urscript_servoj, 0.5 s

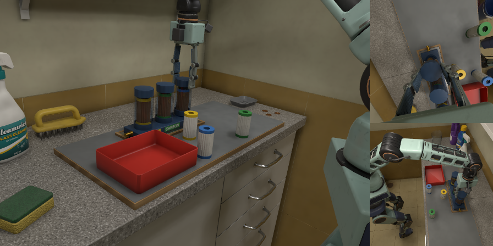R joints 50 47 22 64 -17 72 -95, 517 -388 1041, 0 -1 -100, -91 41 0, 56. Torso joints 402. Base. Camera 244 553 1268, 25 -90 -36, -95 -29 7
servoj([0.8714, 0.8194, 0.3828, 1.1203, -0.2993, 1.2497, -1.6567])
rq_move(151)
set_torso([0.402])
set_base([0.000, 0.000, 0.0000])

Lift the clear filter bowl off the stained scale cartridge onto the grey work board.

servoj([0.9717, 0.8589, 0.5931, 1.1157, -0.4700, 1.2967, -2.6950])
rq_move(168)
